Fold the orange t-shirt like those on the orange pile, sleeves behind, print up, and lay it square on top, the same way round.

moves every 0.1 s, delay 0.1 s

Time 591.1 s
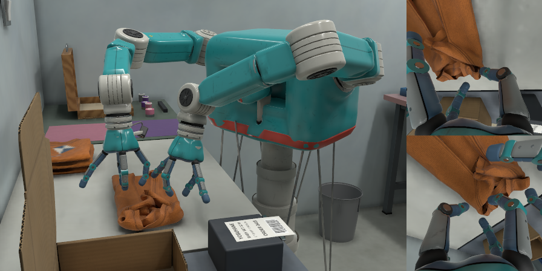C516 R451596488505599485526484405030t500478623i540500623m500522623r410500613e447528567 L485602487480596481572528564030t500522623i596500608m500479623r407500612e551519463

hold
R503500495499498501500 L501499500500499501500
R507504486498493502500 L502501500499496502500
R510507481497490502500 L503503499499494503500
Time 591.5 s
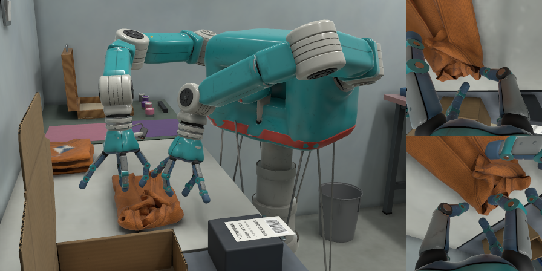C516 R452597486505599484528483406030t500478623i540500623m500522623r410500613e448529566 L485602487479596481570528565030t500522623i596500608m500479623r407500611e551519462

R510507481497490501500 L503503499500494503500
R509506483498492502500 L502502499500494502500
R509506484498493502500 L502501499499495502500
R507504489498494501500 L502501500499496502500
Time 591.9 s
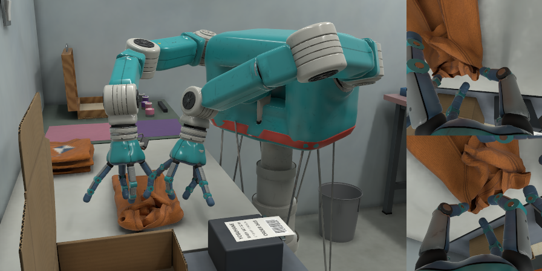C516 R456601478505598482542481411030t500478623i540500623m500522623r410500613e456534560 L486603487478595478563531571030t500522623i596500608m500479623r407500611e552520462

R503501496
hold
R501498500
hold
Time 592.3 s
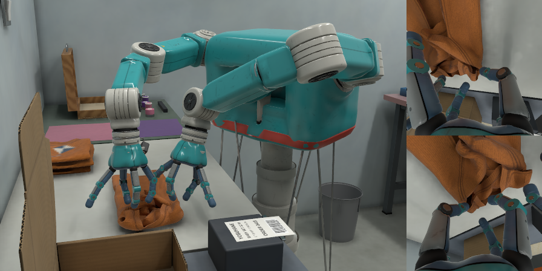C516 R457602476505598481545480413030t500478623i540500623m500522623r410500613e460537557 L486604486477595477561533573030t500522623i596500608m500479623r407500611e552521462

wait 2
R500498501
hold
R500498500
R500498500
hold
